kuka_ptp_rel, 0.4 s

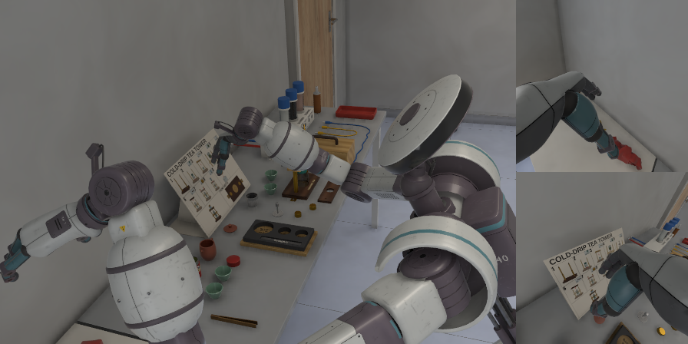R joints 80 41 -21 93 24 -96 78, 889 -442 288, 35 23 -91, 51 -86 -2, 71, tips 21 12 154, 34 104 155, 9 104 155. L joints 98 52 -11 101 41 -109 77, 755 506 603, 54 -33 -77, -53 -85 0, 119, tips 21 14 152, 30 -130 154, 6 -130 154. Torso joints 409. Base. Camera 27 1123 1189, 36 -80 -47, -93 -37 -8

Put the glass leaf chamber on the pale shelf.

R: PTP_REL {A1 -0.02, A2 -8.15, A3 -6.01, A4 1.17, A5 -12.82, A6 -4.82, A7 16.42}
R: GRIP(71.6)
L: PTP_REL {A1 0.09, A2 -0.02, A3 -0.04, A4 -0.01, A5 -0.01, A6 -0.04, A7 0.00}
